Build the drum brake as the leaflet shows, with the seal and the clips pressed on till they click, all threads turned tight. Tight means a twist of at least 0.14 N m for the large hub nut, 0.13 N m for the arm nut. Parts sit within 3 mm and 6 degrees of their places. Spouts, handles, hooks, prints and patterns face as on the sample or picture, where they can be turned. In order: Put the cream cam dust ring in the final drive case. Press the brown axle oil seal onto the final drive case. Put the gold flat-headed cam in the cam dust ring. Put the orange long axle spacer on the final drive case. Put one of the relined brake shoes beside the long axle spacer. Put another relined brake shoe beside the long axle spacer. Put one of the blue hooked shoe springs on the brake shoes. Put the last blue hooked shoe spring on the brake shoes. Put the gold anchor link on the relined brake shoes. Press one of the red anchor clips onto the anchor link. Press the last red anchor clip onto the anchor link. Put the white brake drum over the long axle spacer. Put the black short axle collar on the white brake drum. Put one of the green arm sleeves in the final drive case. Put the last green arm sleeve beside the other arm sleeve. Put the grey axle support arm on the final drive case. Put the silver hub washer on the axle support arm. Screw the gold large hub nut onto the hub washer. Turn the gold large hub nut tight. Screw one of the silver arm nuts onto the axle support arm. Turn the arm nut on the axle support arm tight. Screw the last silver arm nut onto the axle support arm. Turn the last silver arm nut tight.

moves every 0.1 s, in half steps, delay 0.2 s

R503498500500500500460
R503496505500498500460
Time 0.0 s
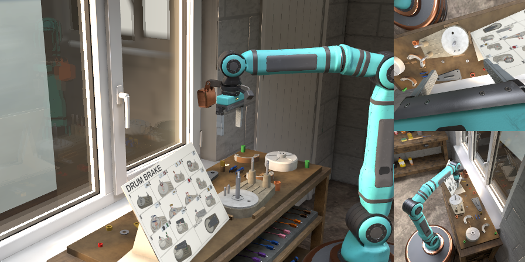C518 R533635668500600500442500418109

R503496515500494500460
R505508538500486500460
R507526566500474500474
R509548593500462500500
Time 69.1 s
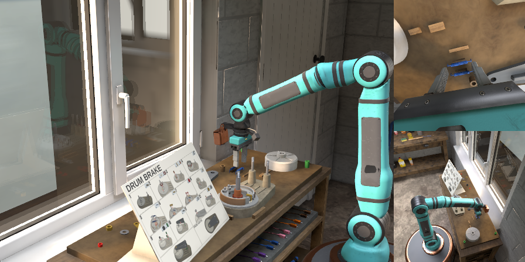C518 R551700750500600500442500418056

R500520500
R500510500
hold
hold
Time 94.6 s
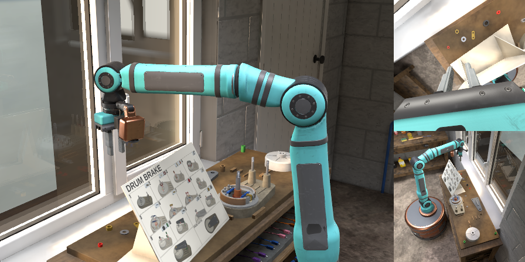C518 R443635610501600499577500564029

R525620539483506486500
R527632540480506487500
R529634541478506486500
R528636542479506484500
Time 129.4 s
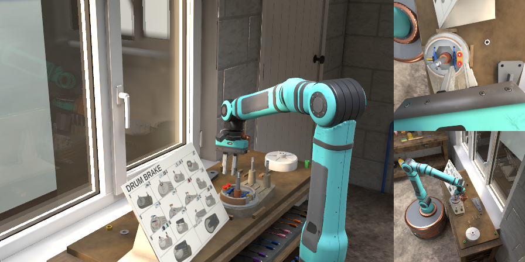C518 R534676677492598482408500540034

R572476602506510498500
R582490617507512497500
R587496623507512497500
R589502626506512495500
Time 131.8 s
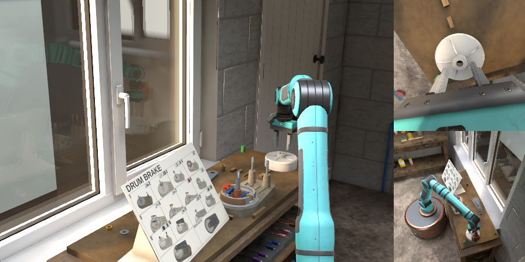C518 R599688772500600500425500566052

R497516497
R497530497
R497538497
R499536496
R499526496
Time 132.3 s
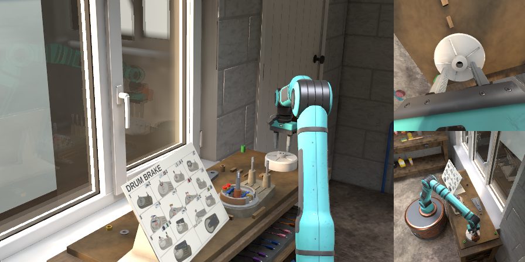C518 R599692772500600500425500566052

R500514497
hold
hold
hold
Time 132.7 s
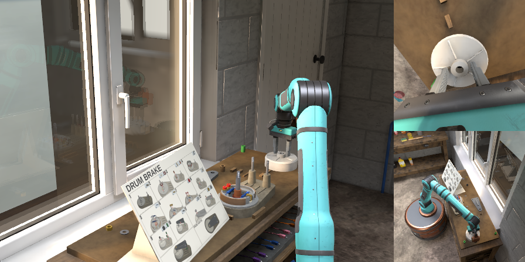C518 R598696772500600500425500566052

R500496497502500499460
R500496497502500499460
R499496498500500500460
R500496497500500500490
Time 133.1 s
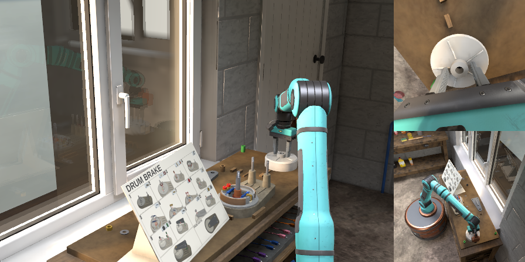C518 R598696772500600500425500566039

R500496497500500500490
R500496497500500500490
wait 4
R500484497
R496468493
R487446477500504500500
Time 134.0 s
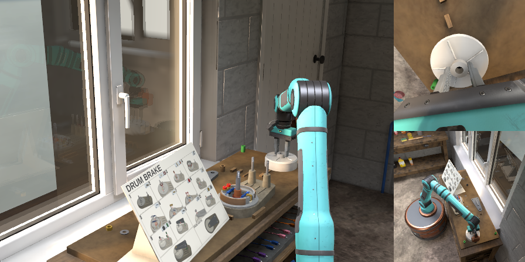C518 R598696772500600500425500566039

R476426455500508500500
R462414427500512500500
R451412404503516500500
R443414389501518501500
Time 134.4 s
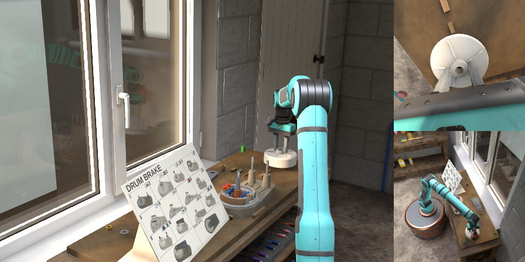C518 R595688766500600500427500569039

R439416384500520500500
R437418381500520500500
R438420381500522500500
R437420380500520500500
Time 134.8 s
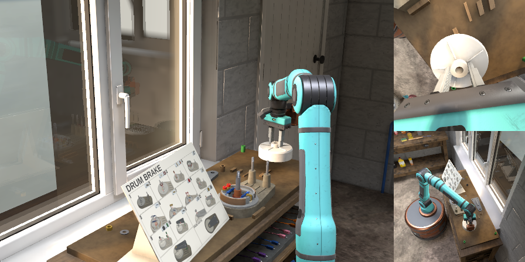C518 R586675749500600500435500576039

R436422379500522500500
R435428378500520500500
R434436376499522502500
R433450373499522502500
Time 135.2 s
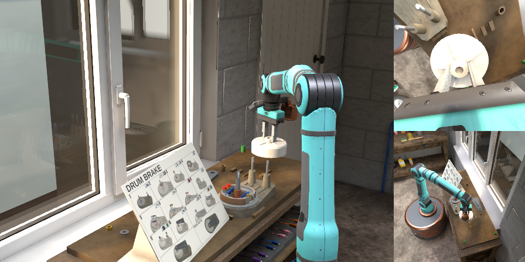C518 R574662728500600501445500584039

R431466369499522502500
R428480365500524500500
R428486365500524500500
R427490365500524500500
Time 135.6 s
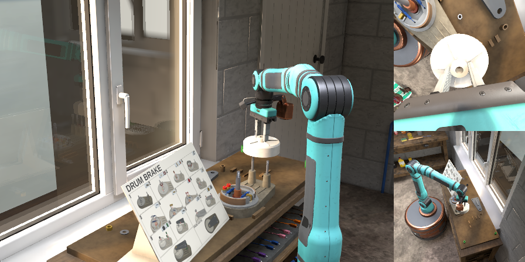C518 R563658707500600500456500590039

R429492364499522502500
R427500363499522502500
R430510366499522502500
R434526375500522500500
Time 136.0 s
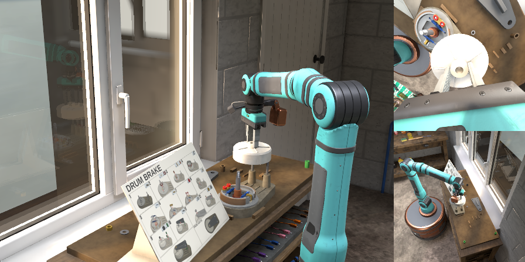C518 R552658686500600500468500595039

R441538389500520500500
R454542414498514499500
R469536441498510501500
R483522467
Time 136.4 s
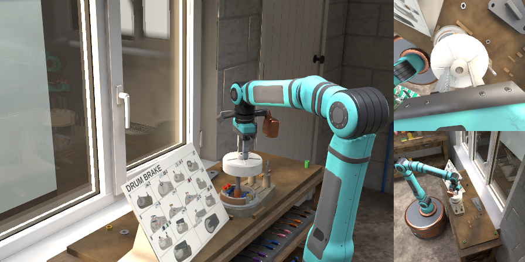C518 R543664670500600500478500598039

hold
hold
hold
hold
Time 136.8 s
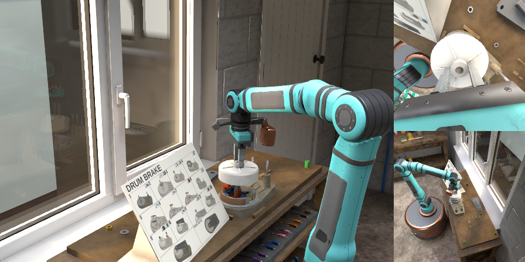C518 R541666667500600500480500598039

R500498498500502498500
R500502498500506498500
R500508498
R502514498500506500500
R502522498
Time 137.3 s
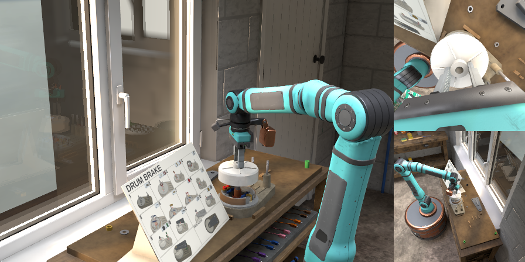C518 R541667667500600500482500598039

R502528498
R500534498
R500540498
R500546498
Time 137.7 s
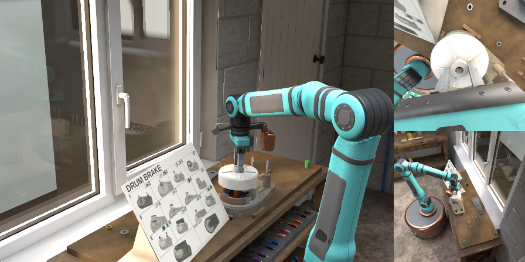C518 R541672667500600500483500599039

R502548498
R502548498
R502544498
R500536498
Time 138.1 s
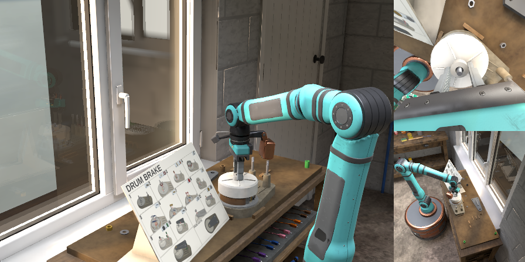C518 R541681667500600500483500599039

R500524498
R500512498
hold
hold
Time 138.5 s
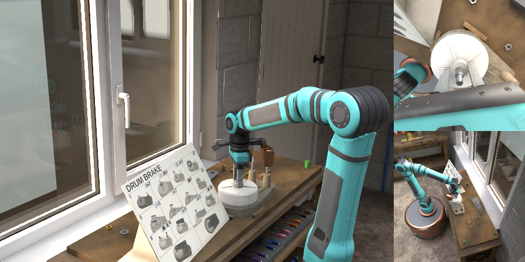C518 R541686667500600500483500599039

hold
R502500498500500500510
R502500498500500500509
hold
hold
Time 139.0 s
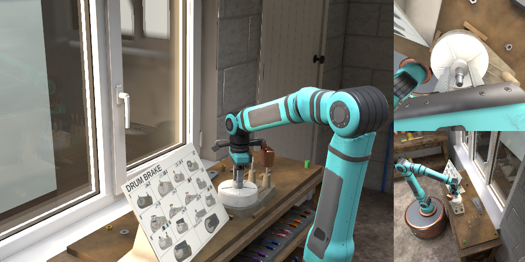C518 R541686667500600500483500599049

R500488498
R500470498
R488442496502488502500
R471414493499472504500
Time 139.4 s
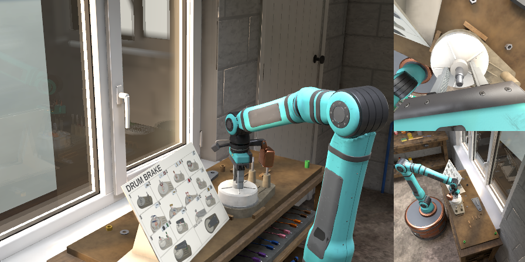C518 R541685667500600500483500599048

R449392489499450506500
R430382484496430507500
R418376482495418509494
R413376480494412509500
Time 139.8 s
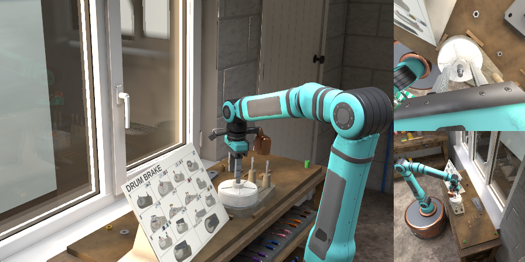C518 R535670666498600499462500593048

R410374480493408508500
R409374479491408509500
R409382478490408507500
R411394477489408506500
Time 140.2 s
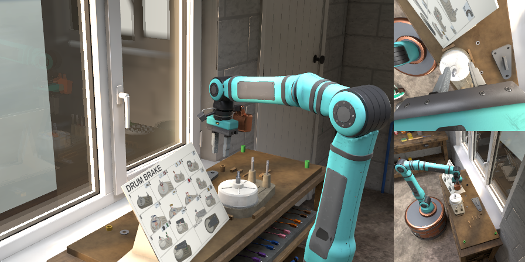C518 R521651663496600494423500564042

R411420478489408505500
R410450478488406503500
R411476478488406502500
R413490479488406502500
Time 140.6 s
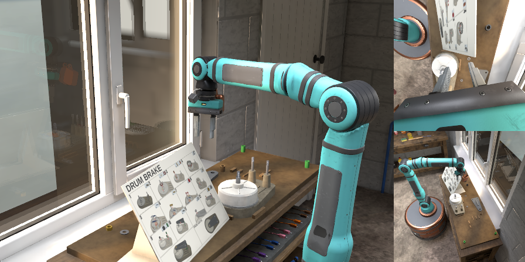C518 R507636660498599487402501518042

R415500480488408501500
R415512480488410499500
R420538482490414498500
R427572484491422497500
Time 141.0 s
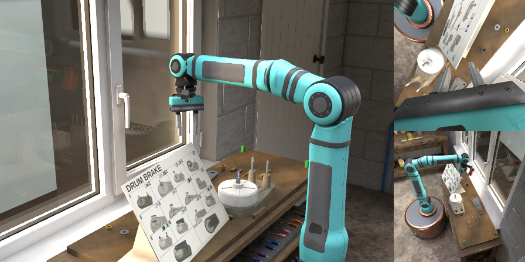C518 R493636657507598482405501467042

R437604486493430496500
R441624488493436496500
R445634489494438495500
R446638490494440494500
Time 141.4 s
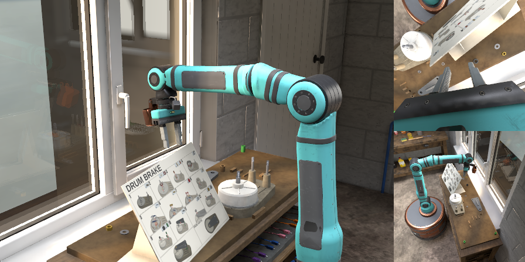C518 R480653655518597483430500429042

R445638489496440495500
R446638490496440495500
R444638493497440495500
R444640492497438495500
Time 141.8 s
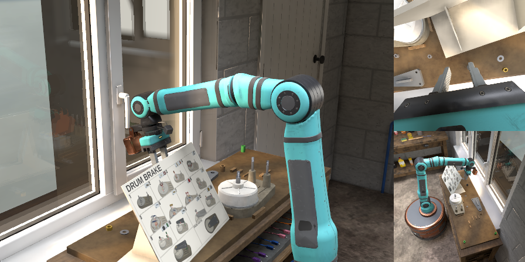C518 R471675653526596488457500410042

R448628493500444496500
R458606492499452496500
R470574494500468498500
R484540498500482498500
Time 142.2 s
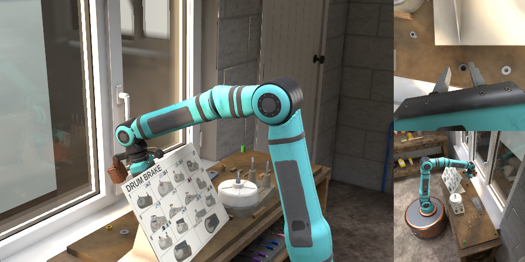C518 R464693652531595495483500401042

R494518499500492500500
hold
hold
hold
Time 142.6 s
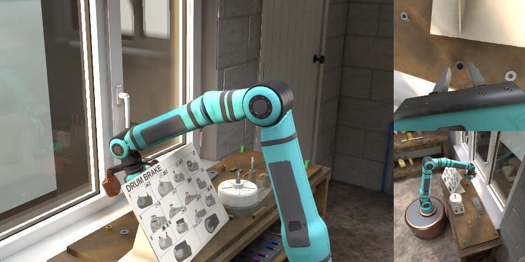C518 R462699652533595497491500400042

hold
hold
R502496502
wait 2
R502498500
hold
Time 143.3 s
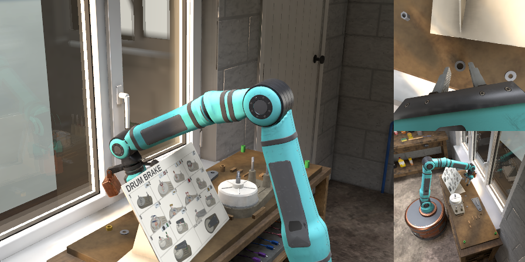C518 R462699652532595497491500400042

hold
R502508500
R502520500
R502536500
R502546500
R502542500
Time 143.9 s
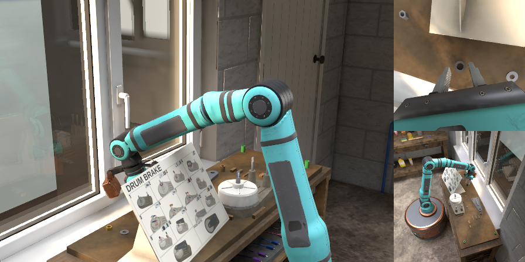C518 R462701652532595497491500400042

R502532500
hold
R502506500
hold
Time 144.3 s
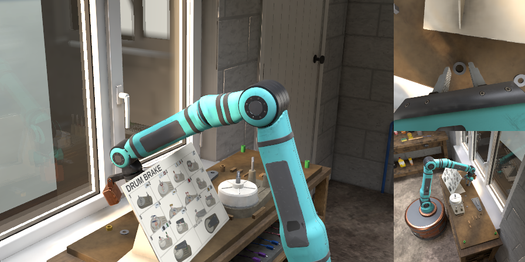C518 R462707652532595497491500400042

R502498500500500500460
R502498500500500500460
R502498500500500500468
hold
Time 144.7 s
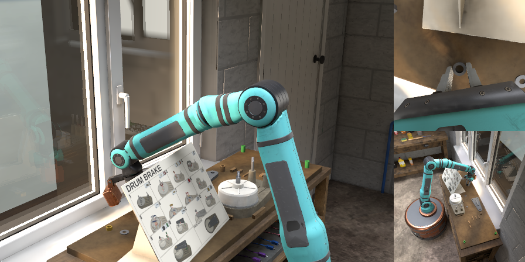C518 R462708652532595497491500400029

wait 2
R504480502
R508456505
R519420517500502500500
R532392528500506500500
R543372539500508500500
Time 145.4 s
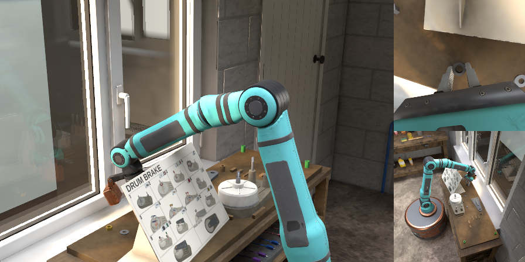C518 R463704653532595497491500400029

R547362542500508500500
R552360543500508500500
R555362543500508500500
R568378547500510500500
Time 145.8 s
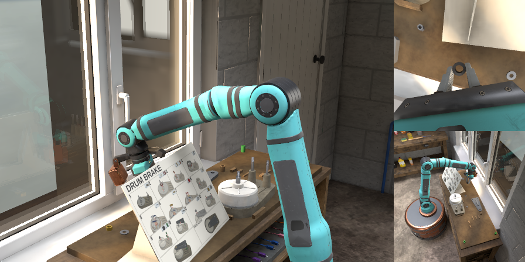C518 R469685659532595496487500401029

R583398550502514498500
R603424554502516498500
R620446556502520498500
R635458548500520500500
